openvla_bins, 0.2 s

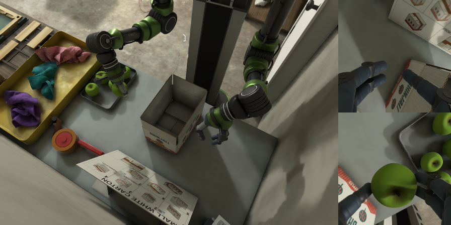R -214 -108 1024, -2 39 92, -55 -78 31, 59, tips 0 -40 145, 12 38 147, -12 35 146. L 144 94 854, -17 63 76, -98 -19 -6, 23, tips 0 21 145, 12 -20 147, -12 -20 147. Base. Camera 1062, -1 -44 -90

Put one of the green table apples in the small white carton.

161 127 97 114 107 103 91 128 128 128 128 128 128 128 128 128 128 128 128 128 128 128 47 128 128 128 128 128 128 128 128 128 128 128 128
